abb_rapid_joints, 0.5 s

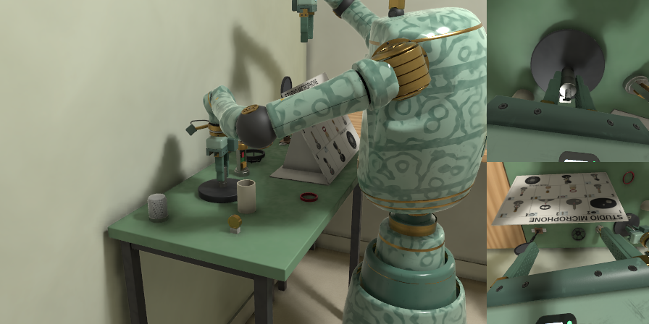R joints 135 56 -81 119 -109 145 -165, 334 -240 410, 0 0 -100, 0 100 0, 110. L joints 77 20 -78 83 105 -111 -87, 524 78 57, 1 0 -100, -7 -100 0, 23. Torso joints 297. Base. Camera 124 1264 528, 26 -91 -33, -96 -26 -3
T_ROB_R: MoveAbsJ [134.7,55.7,-81.1,119.3,-109.1,145.1,-165.0], vmax, fine, tool0;
T_ROB_R: g_MoveTo 110.0;
T_ROB_L: MoveAbsJ [76.9,19.5,-77.9,83.3,104.6,-111.1,-86.6], vmax, fine, tool0;
T_ROB_L: g_MoveTo 23.2;
Set_torso [296.6];
Set_base [0.0,0.0,0.0];

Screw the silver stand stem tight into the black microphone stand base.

T_ROB_R: MoveAbsJ [134.7,55.8,-81.2,119.2,-109.1,145.1,-165.2], vmax, fine, tool0;
T_ROB_L: MoveAbsJ [73.8,18.5,-73.2,83.4,102.2,-115.5,-146.3], vmax, fine, tool0;
T_ROB_L: g_MoveTo 17.1;
Set_base [0.0,-0.1,0.0];
